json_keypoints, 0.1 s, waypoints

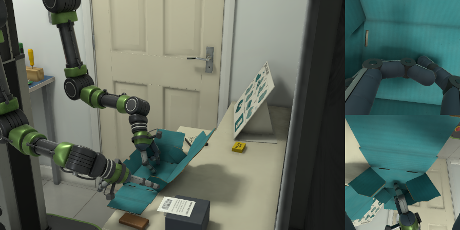R 542 -187 828, 6 60 -79, -98 -10 -15, 126, tips 0 -101 129, 12 100 131, -12 100 131. L 562 24 803, 45 6 -89, -3 -100 -8, 20, tips 0 32 146, 12 22 98, -12 -31 147. Base. Camera 1027 -1195 1563, -29 88 -39, 95 32 1
{"right": {"points": [534.5, -259.8, 923.4, 613.6, -180.1, 839.0, 469.9, -194.5, 817.1], "thumb": [0.0, -101.1, 128.8], "index": [11.5, 99.8, 130.9], "middle": [-11.5, 99.6, 130.9]}, "left": {"points": [508.0, 17.4, 910.0, 561.7, 4.3, 801.6, 562.8, 44.2, 804.7], "thumb": [0.0, 32.4, 146.0], "index": [11.5, 21.6, 97.6], "middle": [-11.5, -31.0, 146.7]}, "base": [0.0, 0.0, 0.000]}

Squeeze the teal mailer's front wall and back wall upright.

{"right": {"points": [534.8, -259.7, 923.3, 613.8, -180.0, 838.8, 470.1, -194.4, 817.1], "thumb": [0.0, -103.1, 127.0], "index": [11.5, 102.2, 128.8], "middle": [-11.5, 101.9, 128.7]}, "left": {"points": [508.9, 16.2, 899.1, 561.2, 1.1, 789.4, 562.4, 50.7, 794.5], "thumb": [0.0, 42.7, 147.8], "index": [11.5, 21.5, 96.9], "middle": [-11.5, -30.8, 146.7]}, "base": [-0.2, 0.2, 0.000]}
